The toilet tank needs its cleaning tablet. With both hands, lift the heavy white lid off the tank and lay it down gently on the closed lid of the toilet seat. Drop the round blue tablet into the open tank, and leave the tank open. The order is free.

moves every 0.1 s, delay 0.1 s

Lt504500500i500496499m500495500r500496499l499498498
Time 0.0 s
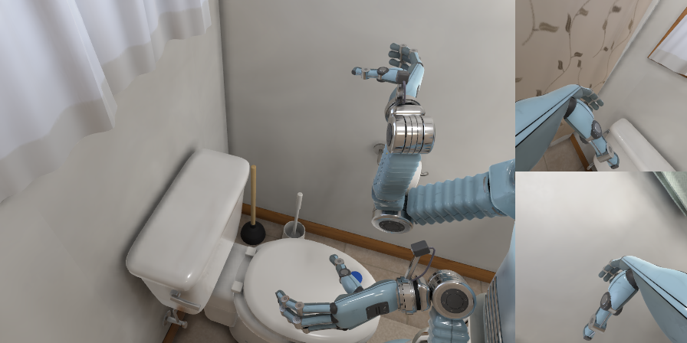C548 R569608432434510575575500566108t516523626i525655627m507655627r489656622l472656603e585677382 L529668333449536578582490557108t516477626i525345627m507345627r489344622l472344603e587697262

Lt511491502i501486493m499487495r498487494l496496497
Lt511491503m499486495r496487493
Lt512483503i501487492m499486494r496487493l496496497
Lt511483502i501487492m499489496r497489494l497496496
Lt511481500i501487491m500491497l498496496
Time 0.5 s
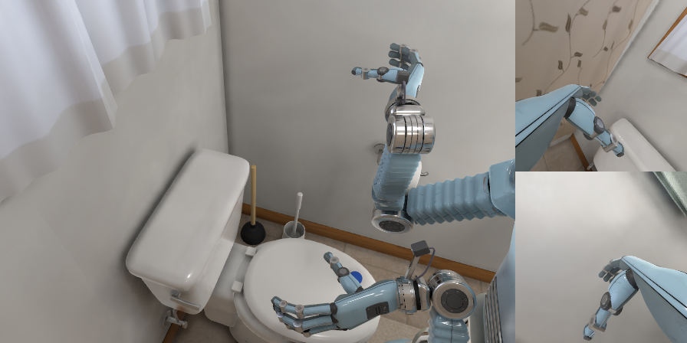C548 R569608432434510575575500566108t516523626i525655627m507655627r489656622l472656603e585677382 L529668333449536578582490557108t532461630i526326618m505326621r484326614l467340599e587697262

Lt511481499i501488490m500493498r500493496
Lt510478497i501488489m500494498r500495497l499496496
Lt509477495i501489489m500494498r500495498l499497496
Lt508477493i501490489m500495498r500496498l499497496
Lt507478492i501493492m500495499r500496498l499497496
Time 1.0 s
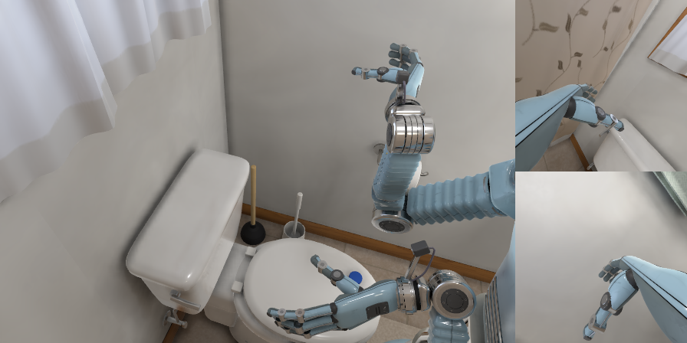C548 R569608432434510575575500566108t516523626i525655627m507655627r489656622l472656603e585677382 L529668333449536578582490557101t548429625i528307601m505315618r484317609l466337596e587697262

Lt507482492i500495494m500495498r500496498
Lt507489494i500497496m500495498r499496498
Rt504500500i500504499m500505500r500504499l499502498 Lt507495496i500497497m500495498r499496498
Rt511509502i501514493m499513495r498513494l496504497 Lt507498496m500496498r500496497l499496496
Rt511509503m499514495r496513493 Lt507498496i500498498m500496498r500496497l498496495
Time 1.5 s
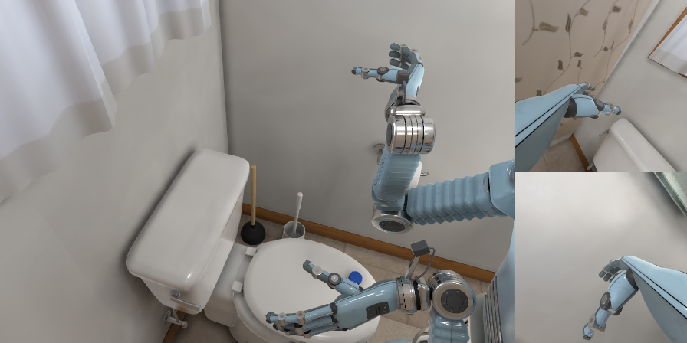C548 R569608432434510575575500566108t521525627i525661625m506661626r488661621l471657602e585677382 L529668333449536578582490557090t559410616i529300593m505307615r483310606l466334593e587697262

Rt512517503i501513492m499514494r496513493l496504497 Lt506496495i500498498m500496498r500496497l498496495
Rt511517502i501513492m499511496r498511494l497504495 Lt506496495i500498498m500496498r500496497l499498498
Rt511519500i501513491m500509497l498504496 Lt506497495m500496498r500497497
Rt511519499i501512490m500507498r499507496 Lt506499496m500496498r500497497
Rt510522497i501512489m500506498r499506497l499504496 Lt506499496m500496498
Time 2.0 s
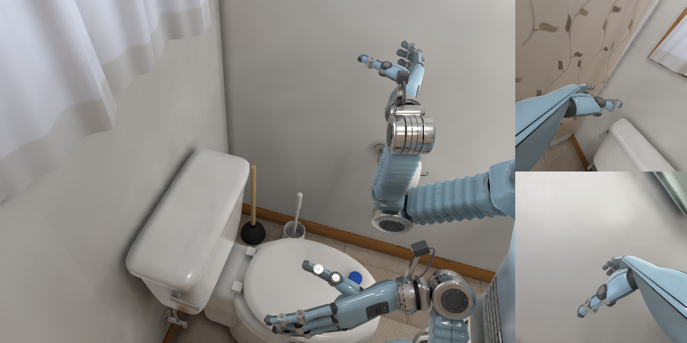C548 R569608432434510575575500566108t539550630i527682611m505679620r484678612l466662597e585677382 L529668333449536578582490557090t569406608i529298591m505301611r483305601l464331589e587697262

Rt509523495i501511489m500506498l499503496 Lt506499496m500496497
Rt508523493i501510489m500505498r500504498l499503496 Lt506499496m500496497
Rt507522492i501507492m500505499r500504498l499503496 Lt506499495
Rt507518492i500505494m500505498r500504498 Lt505499495
Rt507511494i500503496m500505498r500504498 Lt505499495
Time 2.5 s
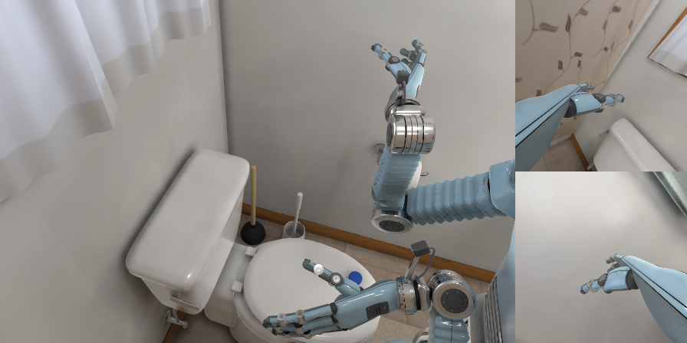C548 R569608432434510575575500566091t552584620i529697596m505688617r484686608l466664595e585677382 L529668333449536578582490557091t579404601i529298591m505295607r483303600l464331589e587697262

Rt507505496i500503497m500505498r500504498 Lt505499495
Rt507502496m500504498r500504497l498504496 L499499501500500501500t505499495
Rt507502496i500502498m500504498r499504497l498504495 L496497508502501504500t505499495
Rt506504495i500502498m500504498r499504497l498504495 L491494519505503508500t505499495e486497499
Rt506504495i500502498m500504498r500504497l499502498 L486490530507506512500t505499494e477494499
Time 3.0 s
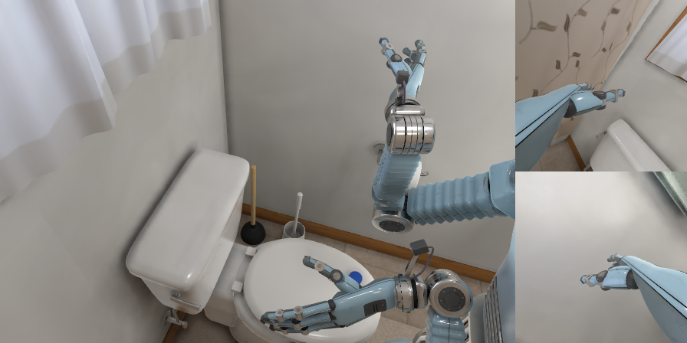C548 R569608432434510575575500566090t564591613i529701592m505695613r483693603l464669589e585677382 L527666337449530581583494555090t587403594i529298591m505295607r483303600l464331589e584697262

Rt506503495m500504498r500504497 L483489541509510516500t504499494e469491499
Rt506501496m500504498r500503497 L481490550511514518500t504499494e463487498
Rt506501496m500504498 L479493556512519518500t504499494e458482498
Rt506501496m500504497 L478499558512523516500t504499494e454477498
Rt506501496m500504497 L474507555509526512500t504498494e453472498
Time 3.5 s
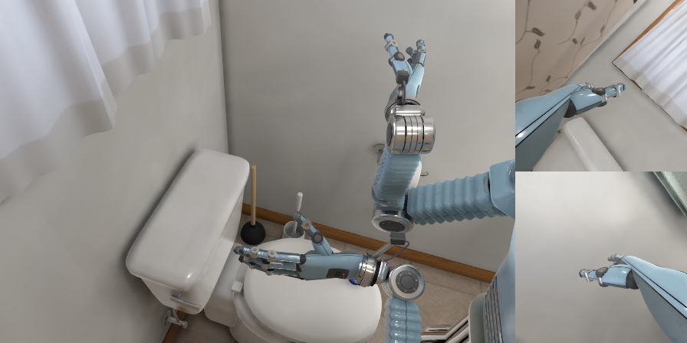C548 R569608432434510575575500566091t573594606i529702591m505702610r483697599l464669589e585677382 L517661365470498596595513530088t593401584i529298591m505295607r483303599l464331589e563688263

Rt506501495 L468514548505527507500t504498494e454468498
Rt505501495 L461519538501526502500t503498494e456465499
Rt505501495 L454521526498523497500t502498493e460464499
Rt505501495 L449519514495518493500t502498493e465463499
Rt505501495 L449515503493513491500t503499493e471465499
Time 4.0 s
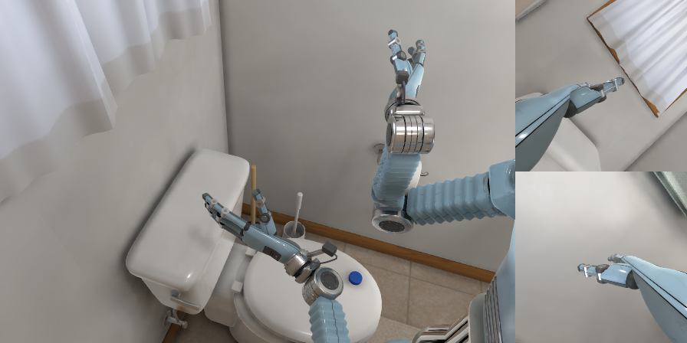C548 R569608432434510575575500566090t582596598i529702591m505705607r483697599l464669589e585677382 L498670384515494599598514486084t598398574i529298591m505295607r483303599l464331589e541670263

Rt505501495 L452511496493508491500t503499493e477469499
Rt505501495 L459507493494504492500t503499493e482475499
Rt505501494 L471504493496502494500t502498493e488482499
Rt504501494 L484501496498500496500t502498493e493490500
Rt504501494 Lt501498493e497495500
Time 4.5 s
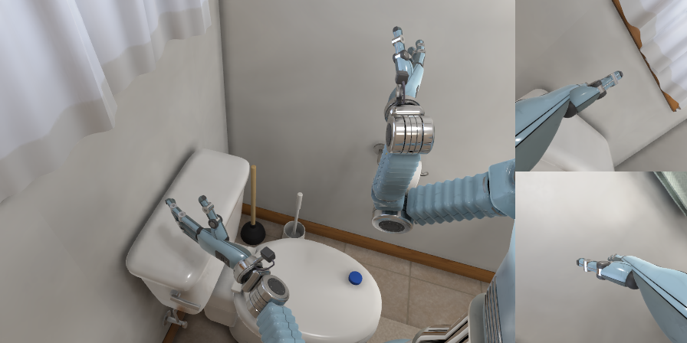C548 R569608432434510575575500566089t590598589i529702591m505705607r483697599l464669589e585677382 L480674382524499597597500476082t602396562i529298591m505295607r483303599l464331589e534659263

Rt504501494 L499500500499499500500t501498495
Rt504501494
Rt504502494
R498505504501498502500t504502494e507507495 L501502502498502501500
R493518514504493506500t503502494e527522492 L501509507494505504500
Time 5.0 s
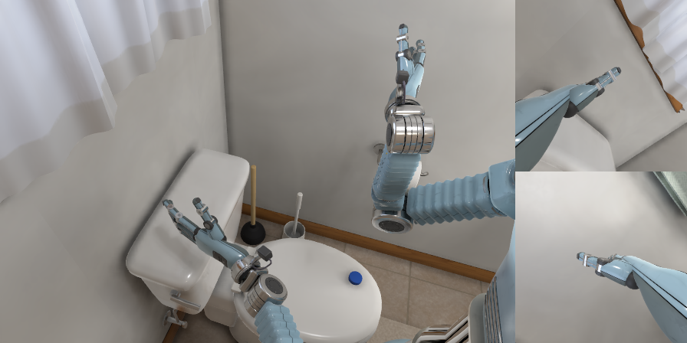C548 R568609433433509574574500567087t596600580i529702591m505705607r483697599l464669589e586678381 L479675382524501597597500476080t604394557i529298591m505295607r483303599l464331589e533658263

R489530522506489510500t502502493e548532494 L500514511491508507500
R487534524506487511500t502502493 L499515513490508507500
R487534522505486512500t503501493 L498513511490507507500
R487534520505485511500t503501493 L498511510490507507500
R487534518505485510500t503501493 L497510510490506507500
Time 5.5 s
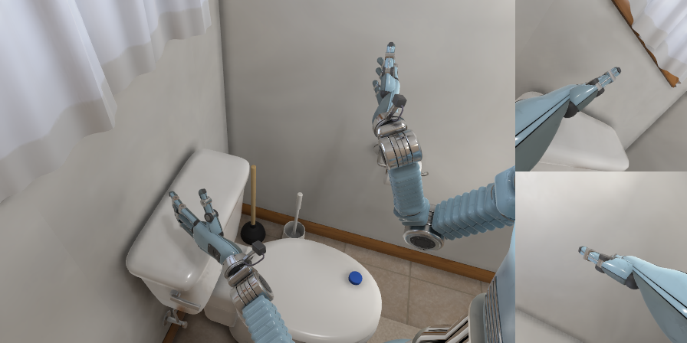C548 R560625444418487556555505583084t600603569i529702591m505705607r483697599l464669589e615693379 L480683388537522590592507461080t603394557i529298591m505295607r483303599l464331589e531655270

R487534516504485510500t502502493 L497507510491505507500
R487534515503485510500t502502493 L496504509491504507500
R487533513503484509500t501502493 L495502507491503506500
R488533512503484508500t501502495 L495500506492502506500
R487532510502483508500 L495498505493501506500
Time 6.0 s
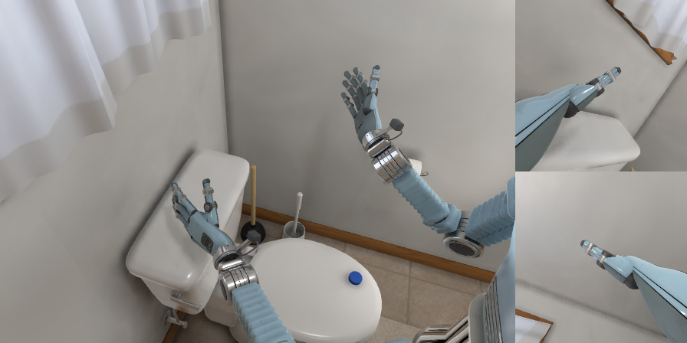C548 R553642451409468528528506596081t603606558i529702591m505705607r483697599l464669589e639696377 L478686392539541583588511453080t603394557i529298591m505295607r483303599l464331589e528646278

R487532508501483507500 L494496503494500505500
R486531506501483506500 L493494502495499505500
R486530504501483505500 L493492501496499504500
R485529502501482503500 L494490500497498504500
R485529501501482502500 L494486497498496503500
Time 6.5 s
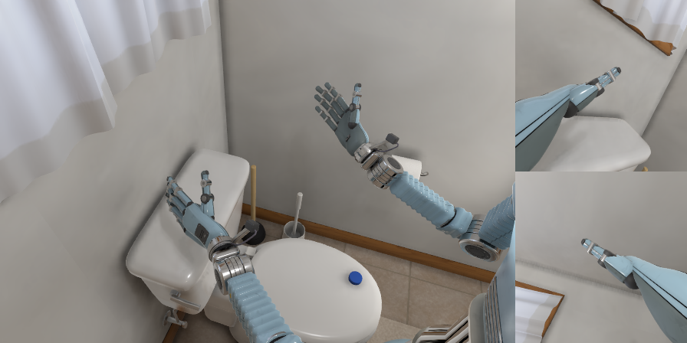C548 R545658452409458497494505600080t604606557i529702591m505705607r483697599l464669589e645696374 L474683394534551579587514453080t603394557i529298591m505295607r483303599l464331589e528647278

R484528500501482501500 L491487492499494502500
R483526499501482500500 L487486487500492501500
R482524499500482498500 L488484485502491500500
R481522499501482496500e498493526 L489483482503489499500
R479519499501482495500e500490533 L490483479505487497500
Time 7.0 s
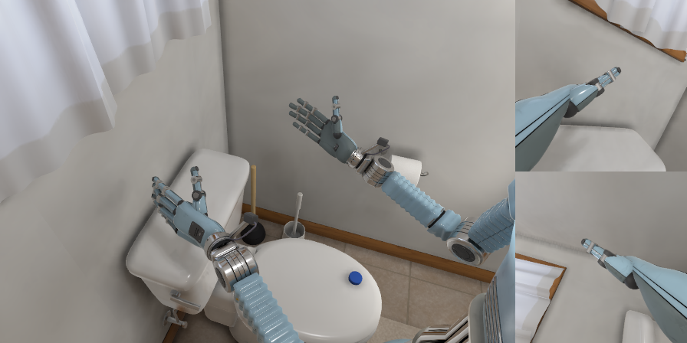C548 R535672451416459465460504592080t603606557i529702591m505705607r483697599l464669589e638696377 L468675387521551583593515467080t603394557i529298591m505295607r483303599l464331589e538664276

R478516500502483493500 L490484476507486496500
R478512501502485491500 L490486473508486495500
R478508503503487491500 L491488471509486493500
R479506505503489490500 L493491471509486492500e518517500
R479504507504491490500 L495494472509487492500e513513496
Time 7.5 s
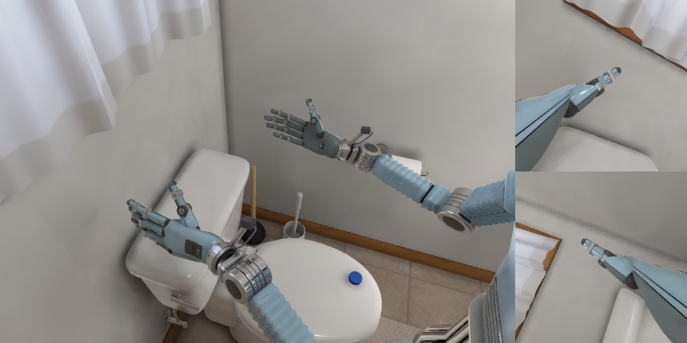C548 R524678451424471441437508577080t603606557i529702591m505705607r483697599l464669589e635688395 L461668372502538592600506495080t603394557i529298591m505295607r483303599l464331589e549677276

R480501508504492490500 L497496472510487491500e512512495
R480498510504493490500 L497499472511488491500e511510494
R481497512505495489500 L498500472510488491500e508508490
R481496512505496489500 L499501472510489490500e507507490
R481495513505496490500 L500504473510489490500e509508494
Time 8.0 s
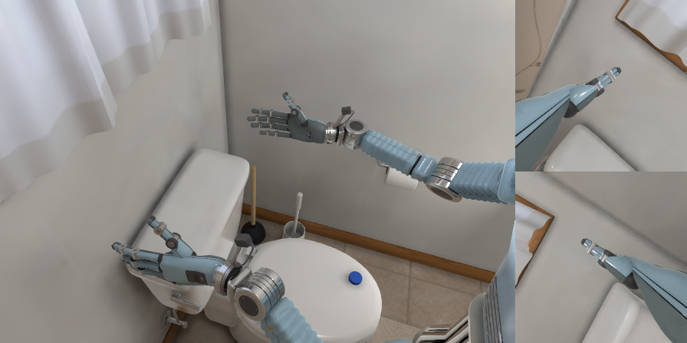C548 R513679456429490430429515569080t603606557i529702591m505705607r483697599l464669589e627676411 L459667355484522596597486519080t603394557i529298591m505295607r483303599l464331589e554682272

R481494515505496490500 L500505474511489490500e508506492
R481494516506497490500 L500506473511490489500e508506492
R484493514506498492500 L501506477509492491500e508506496
R492496508 L501503489505496495500
R498499503501501498500 L501500498501499499500
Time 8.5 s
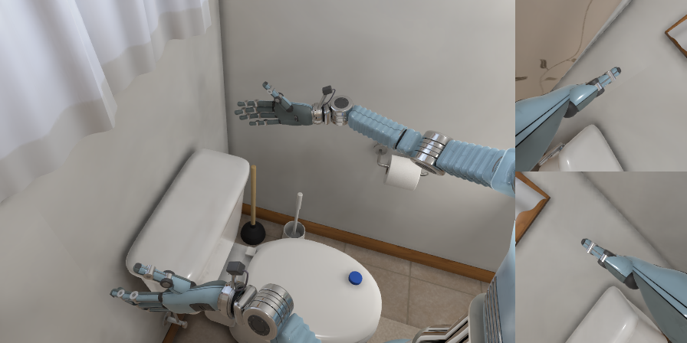C548 R505677463433506426428520566080t603606557i529702591m505705607r483697599l464669589e616664419 L458669343471510595589467531080t603394557i529298591m505295607r483303599l464331589e559685269

hold
R500499499500500500500
hold
R500499500
hold
L500500500
hold
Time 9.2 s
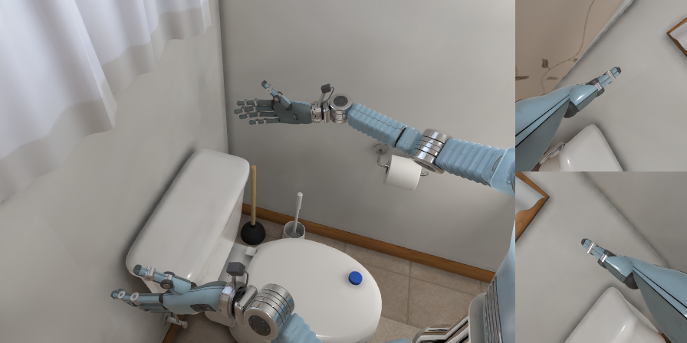C548 R505677463433506426428520567080t603606557i529702591m505705607r483697599l464669589e616664419 L458669343471510595589467531080t603394557i529298591m505295607r483303599l464331589e559685269

R500503500 L500503500e504505507
R500510500e498514497 L500510500e509514516
R500518499e497525496 L500518500500500499500e511523521
R500524499e497530496 L500523500e511527522
R500527500500500499500e496530496 L500526500e512528521
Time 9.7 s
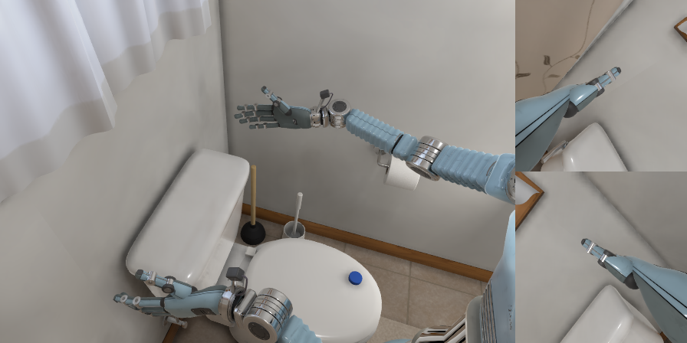C548 R505684463433506426428521567080t603606557i529702591m505705607r483697599l464669589e615673417 L458677343471511595589466531080t603394557i529298591m505295607r483303599l464331589e563694277

R500526500e496529497 L500525500e509526518
R500521500e498527498 L500522500e506525514
R500519499e500526499 L500520500e504524512
R500519499e500526500 L500520500e503523512
R500520500e500526500 L500520500e503523512
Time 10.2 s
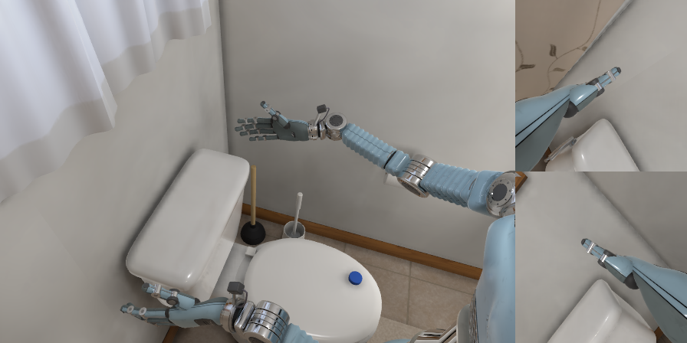C548 R505697463433507426429521567080t603606557i529702591m505705607r483697599l464669589e614688417 L458690343471511595589466531080t603394557i529298591m505295607r483303599l464331589e567708285

R500520500e499527499 L501520500e503523512
R501521500e499527499 L500520499e503523512
R501519499e500526499 L500519500e503522513
R500516500e500525500 L500517500e502521512
R500516500500500501500e499525500 L501516500e503521514
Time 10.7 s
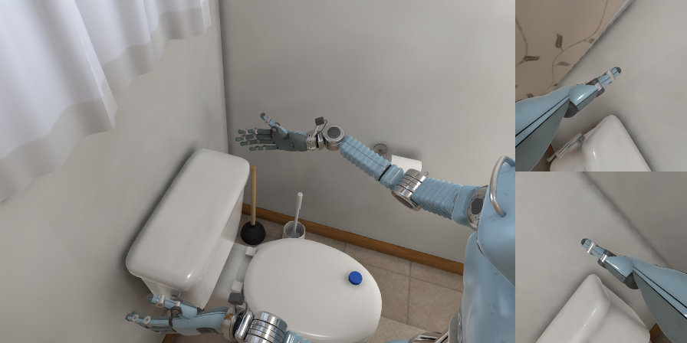C548 R505708463433507426429521567080t603606557i529702591m505705607r483697599l464669589e614702416 L458701343471511595589467531080t603394557i529298591m505295607r483303599l464331589e568720291

R500514500e500525500 L501514499e503520516
R500508499e500522500 L501507500e501516516
R501500499500500501500e499512499 L501501500500500501500e502507513
R501498499
hold
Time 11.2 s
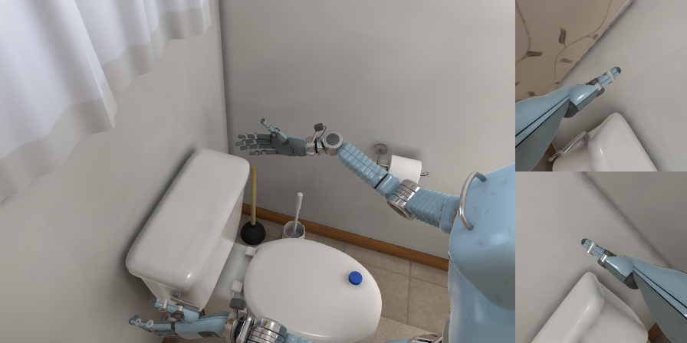C548 R505711463433506426429520567080t603606557i529702591m505705607r483697599l464669589e614711416 L458704343471510595589467531080t603394557i529298591m505295607r483303599l464331589e569727298

hold
hold
R478497498498499494500 L494500510500503496500e484497496
R457494496495498488500 L488501520499507491500e467492491
R456493496494497485500 L486502522498510488500e459488488
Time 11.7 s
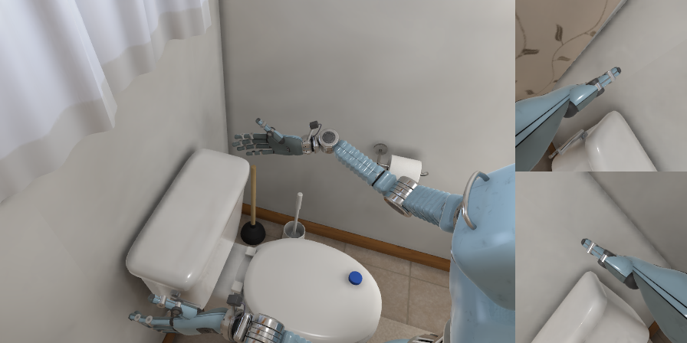C548 R496711462435509425429529565080t603606557i529702591m505705607r483697599l464669589e607705420 L456705348477513596589462526080t603394557i529298591m505295607r483303599l464331589e563725296

R468494498494497484500 L488502519498510488500e458486486
R478494499494498483500 L489501516497510488500e460483485
R485494499495498483500 L490501514497510488500e462481486
R489493497495498485500 L492500512498509489500e466480487
R489493496496498487500 L493502511498508490500e471481489
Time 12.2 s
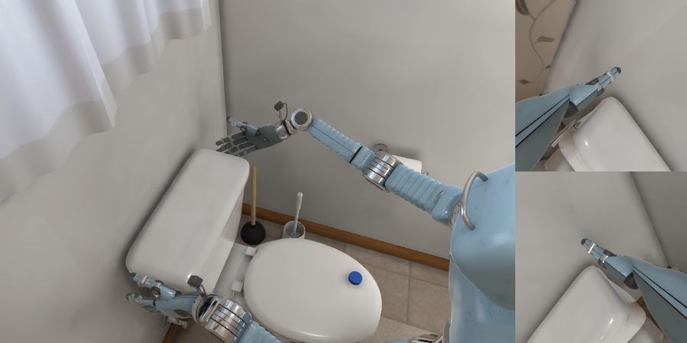C548 R484708460443518420439556556080t603606557i529702591m505705607r483697599l464669589e590688426 L451706357498519598581443513080t603394557i529298591m505295607r483303599l464331589e542716289

R488492495497498489500 L493501510498507492500e476481492
R488492494497499490500 L494501508498506493500e481483496
R492494496 L497500504e489490498
R497498499500500498500 L500500501500501499500
hold
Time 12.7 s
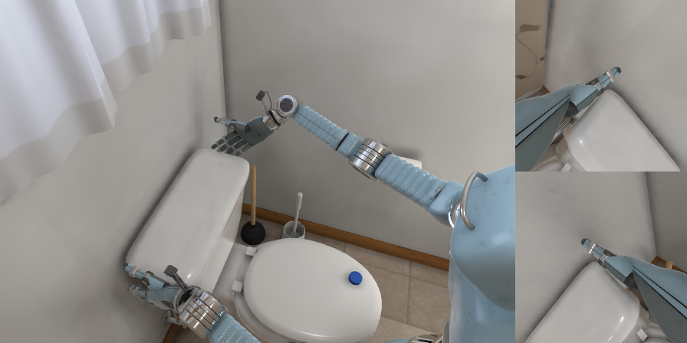C548 R479705458447522418447567552080t603606557i529702591m505705607r483697599l464669589e580677425 L449706361508521597576435507080t603394557i529298591m505295607r483303599l464331589e533709287

L500499500
R501499498500499501500 L501499501500501500500
R501496490497496502500 L507496507503504499500e498499496
R502493482493493502500 L513493513506507498500e497499493
R502490478492492503500 L515491514508508498500e499500496
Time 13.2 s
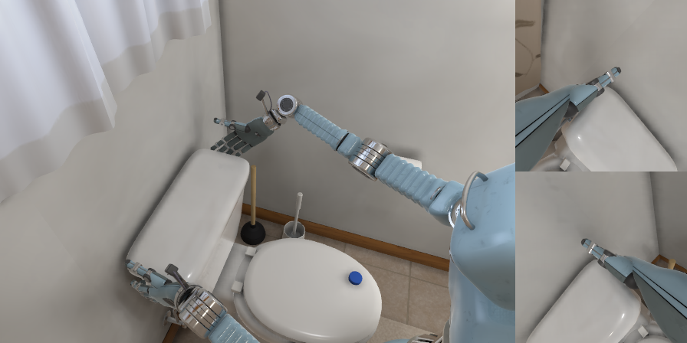C548 R480704454451516414443568546080t603606557i529702591m505705607r483697599l464669589e580678425 L452704364514516598575434500081t603394557i529298591m505294607r483303599l464331589e533708286

R503490478492492503500 L515490514508509498500m500501501
R502489476492491503500m500491510r500498503 L517489517508510498500m500509510e499499500
R502487472491490503500i500498503m499489514r499493510l497498503 L520487520509510497500i500502503m500511513r499505508l499501501e499499501
R501485472491491503500m499488516r498491512l495496506 L519485519509509497500i501504506m500512515r499506509l496502503
R500482473i501493511l496495507 L518483519i502506511r498508512l496504505
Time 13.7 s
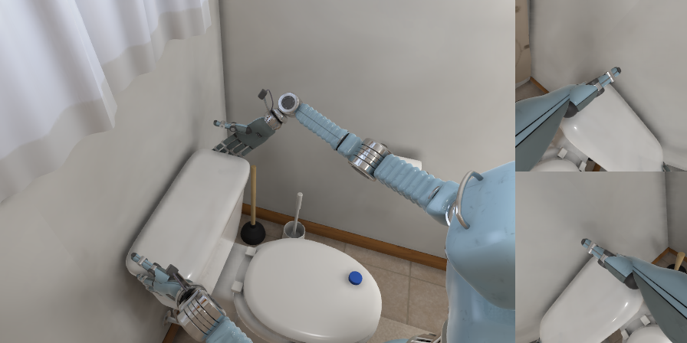C548 R481702451457512411439569539088t603606557i528707583m505717591r482705589l462673583e582679425 L455702365520512597574433493088t603394557i528294583m505284592r483296591l463329585e532709283

R500476474i503491514m500486518 L518477518i503509514r498510513l496507508
R502469474i506491514 L520470517i505509514l497507509
R505462473i509491514 L522462516i507509514r500510513
R508456472i510491514 L525456516i510509514
R511456469i510490514 L528458515
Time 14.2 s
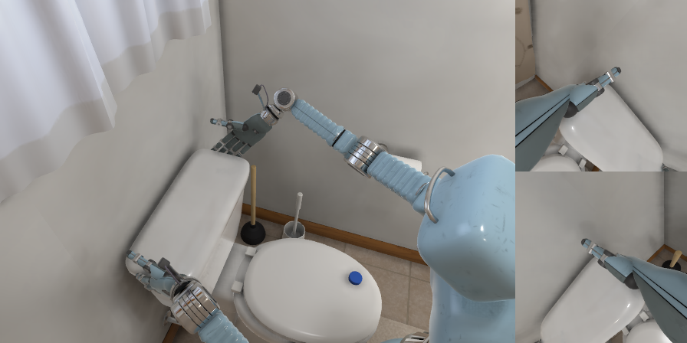C548 R479700453454510412446576536085t603606557i530703588m504714595r481703592l458672584e587678428 L452699366519512597570428496087t603394557i528295585m501285594r478297591l455329586e531707283

Ri508490513r500491512 Li510510514l503506508
Ri504491513r498491511 Li507510513
R500456460i498493510m499491511 L525465518i504509513
Ri494495509m499490512r498492510 L519467520511510506500i501509513
R495492485503497501500i491495508m500490512r500491510 L497505499500500499500i499509513
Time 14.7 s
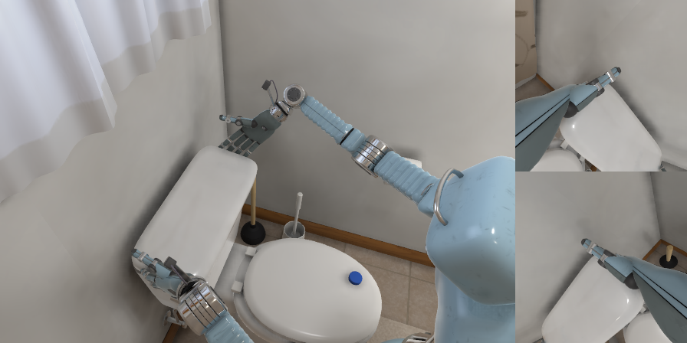C548 R488694453454509412444574537084t603606557i531703590m503712598r477700596l456671585e589678429 L460692365520512597572431493085t603394557i532297589m503288597r480300596l455330586e530707283

R488505488i490494510 L487520499499499496500i496509512r500508509
R481513491i491495507r502493508l502497504 L484521503i494506507r500506507l502504505
R482498489i498501498m503492509r504494508l500498503 L493505504i495499498m501505506l500503504
R489488485i507503494m502490511l498497504 Li499494492m501508509l500502502
R493489486i512503495m502489512l498496505 L501498504i502494492m501509510
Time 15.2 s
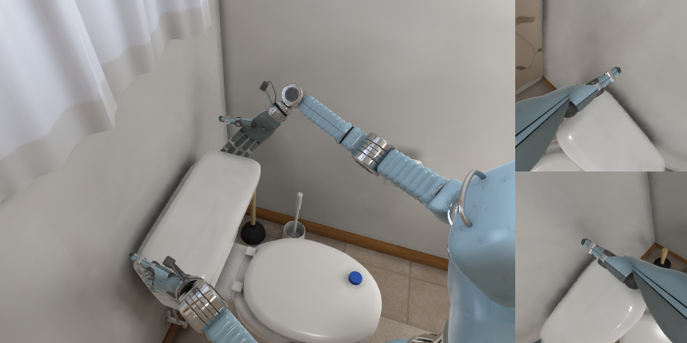C548 R485698453454514413448576539083t603606557i523702592m500710600r474698598l458670587e582675427 L455698363516516597570428500079t603394557i525302596m503293605r480305602l457335593e529705284

R496489488i512502494l498496505 L503498505i503496495m501510511
R497489488i505500499 L505497507i502498497m501510510
R497489489i498499502 L506497508m500510510l500499499
R497489490i496499503 L506497508505503499500m500511511
R497491493497498505500 L503498506503502499500
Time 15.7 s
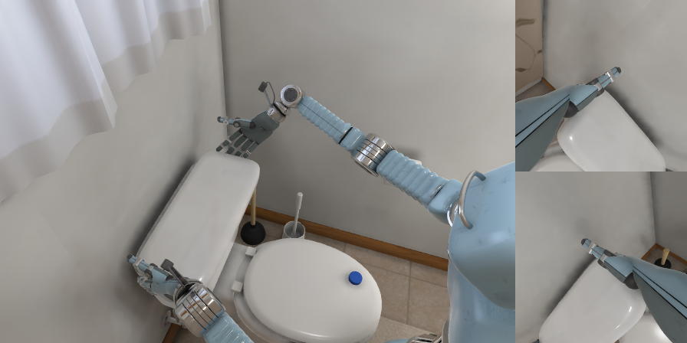C548 R485698453454514412448576540083t603606557i531703589m499709601r474697599l457669589e582675427 L454698362516516597570429500080t603394557i528298590m503295607r480306604l458336595e529705283

R497493496499500505500i498499501m502489512l499497504 L503500502502500500500
R501495494501500507500m501490512r504493508 L508503497503500503500m500511511r501502503
R508496492504500508500m501491510r504494507l498498503 L514506495503500504500r501502502
R511498491505501508500m501491510 L516507493502500505500r499501500
R511498491504501508500m500490510 L515506492502500504500
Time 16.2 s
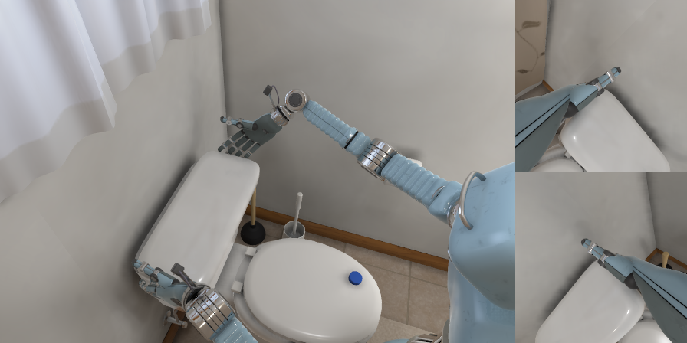C548 R488699452450518415445569547080t603606557i529702591m500705607r477694604l455665593e591683428 L458701359513518598575434503078t603394557i528298590m504300613r481309607l458336595e534711280

R506498493r500495505 L510503495502500502500r499499499
R502497495m500491509
R499497495m501492508 L501499499
R499497494499498501500
hold
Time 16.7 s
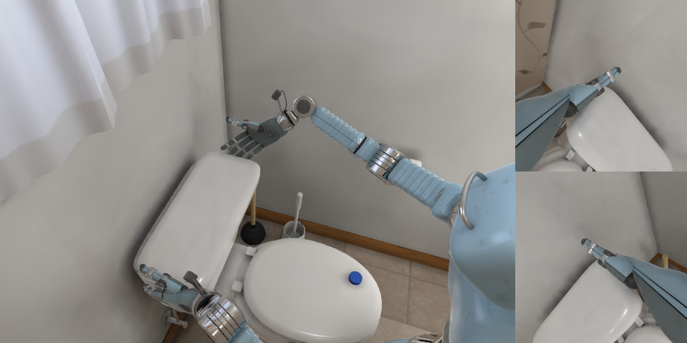C548 R489700452449518416442565549079t603606557i529702591m499703609r477692606l455664593e595686428 L460702358512517598576436502077t603394557i528298590m504302615r480308606l458336595e536713279

L502498501
R499497497499499501500m502493507 L501499501
R500501504500502499500r499497503 L498501499499499500500
R501505509501504498500 L496502497498498500500
R502506508m499495505r501499501 L497502498498498500500
R502504503499500499500 L500501501
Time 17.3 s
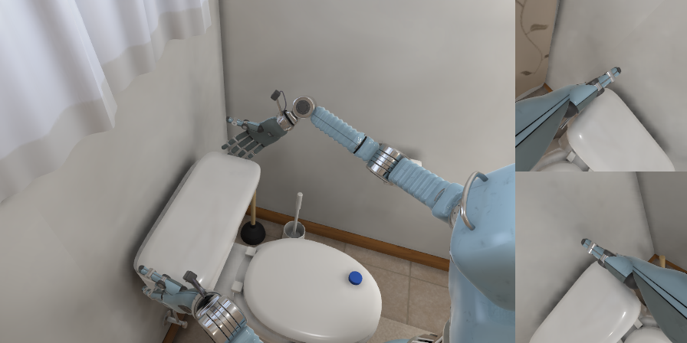C548 R489702454446521418446566552076t603606557i529702591m501696615r476689609l455664593e595686428 L459703357509520598576436506075t603394557i528298590m503306618r480308606l458336595e536713279

R502498493497497500500 L506497507502503499500
R501493485495494501500 L511493512505506498500
R502492481493493502500 L514491514507508497500
R501491478492492503500 L516491517508509497500
R501490476492491503500m500490510 L517490519509510498500r500501501
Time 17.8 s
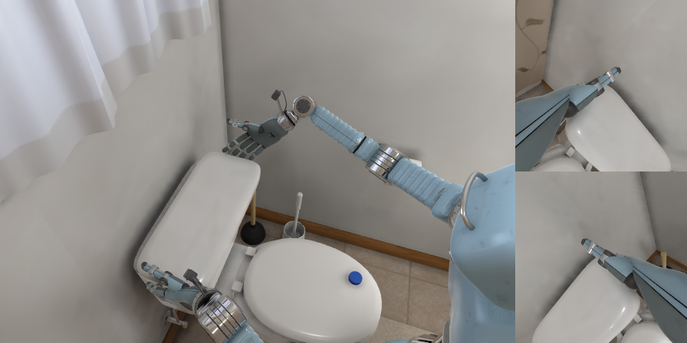C548 R491700451451516414442568545081t603606557i529702591m499706605r477694603l455665593e595686428 L462702360515516598575434499081t603394557i528298590m503294605r479307604l458336595e536713280

R501490474491491503500m500487513 L518489521509510498500
R499490476491492503500 L517490520509509497500
Li501501503r501507508
R497492479i500499502m501483519 Li501503505r500508509
R496493479i500498505 Li502504507r500509510
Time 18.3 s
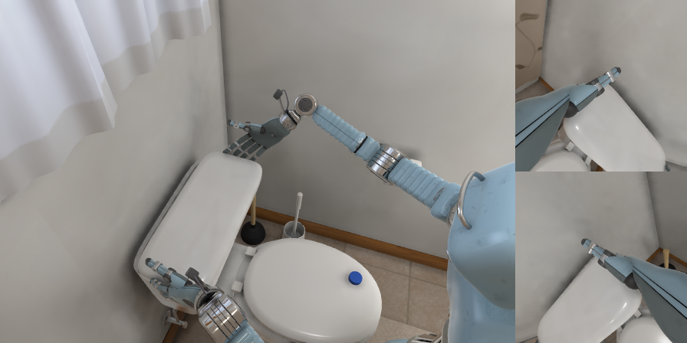C548 R492699449454516413441568543084t603606557i529702590m498712598r475699596l453668589e596686429 L464701361517515597574433497084t603394557i529297589m502289599r478302599l457333591e536713280

Ri500497506 Li502504505
R495492480 L512491518510509498500r500509511
R493488481 L510487519i501502502r500510511
R492483483i500498502r503490512 L508482519510508498500i499502503r500510511
R490476483491493505500i500501498 L506476519i498502503
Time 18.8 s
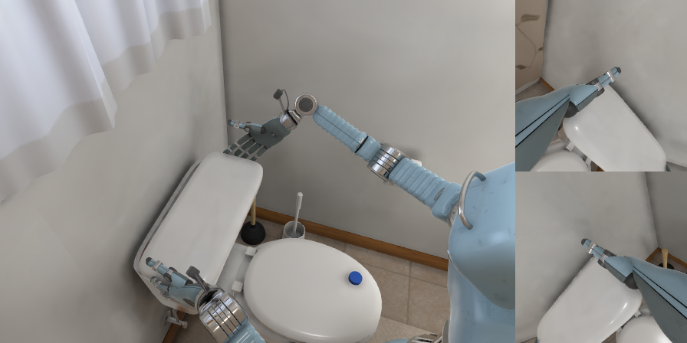C548 R492699449454516413442569543083t603606557i529702592m497711598r474699596l452668589e595685429 L464700361517516597574433498083t603394557i530299591m500289599r474303599l455333591e535712281

R489470483i501502495 L505470519i497501502l503503504
R489467483 L506466519i496500501
R491469482i500500499 L507468519i496499499
R492476481i500499502 L509476518i497499498
Li498499498
